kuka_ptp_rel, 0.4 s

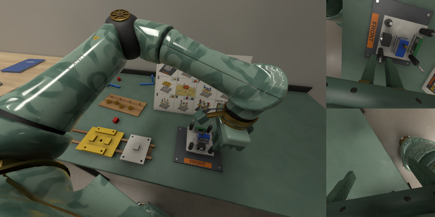R joints 113 78 -76 125 158 -137 15, 387 -350 198, 1 0 -100, -100 5 -1, 110. L joints 121 7 -101 104 133 -93 48, 411 -33 118, 0 0 -100, 96 29 0, 20. Torso joints 230. Base. Head 29 46. Camera 185 38 445, 61 33 -72, 48 -88 0

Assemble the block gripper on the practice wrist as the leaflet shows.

L: PTP_REL {A1 3.67, A2 0.33, A3 1.86, A4 -0.95, A5 5.12, A6 -2.47, A7 -0.19}
